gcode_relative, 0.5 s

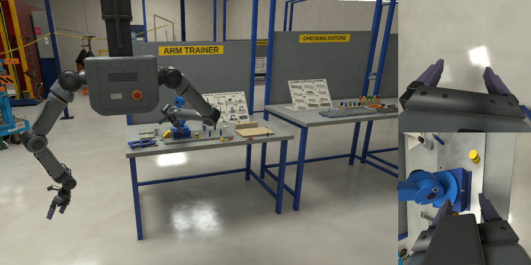R 461 -348 881, 45 -45 -77, -89 -21 -40, 65. L 132 465 519, -8 46 -88, 87 -40 -28, 94. Base. Camera -1409 -19 1456, 92 -24 -31, -25 -97 -2

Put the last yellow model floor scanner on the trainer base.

T1 G91 G1 X-45.0 Y-63.2 Z-29.1 A5.7 B21.1 C-9.8 S65.2
